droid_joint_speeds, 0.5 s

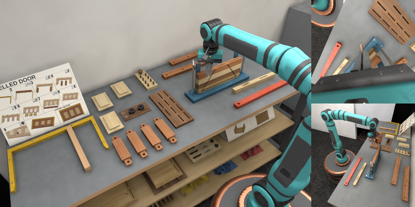R joints -8 -10 104 0 86 41, 553 71 215, 0 1 -100, 54 84 1, 3. Base. Camera -309 616 915, 72 -22 -66, -35 -93 -8

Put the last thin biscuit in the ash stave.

[0.44, -0.05, 0.16, 0.01, -0.11, 0.09, 1.00, 0.000, 0.000, 0.000]
